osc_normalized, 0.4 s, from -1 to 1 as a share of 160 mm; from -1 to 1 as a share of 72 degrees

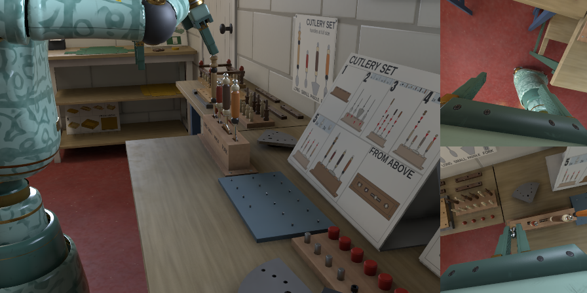R 566 45 258, 41 0 -91, 0 -100 0, 12. L 387 318 190, 0 0 -100, 0 -100 0, 110. Base. Camera 295 -1134 402, 22 92 -33, 97 -24 -1

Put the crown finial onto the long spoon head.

[0.015, -0.002, -0.006, 0.002, 0.195, 0.000, 1.00, 0.000, 0.000, 0.000, 0.000, 0.000, 0.000, -1.00, 0.000, 0.000, 0.000]
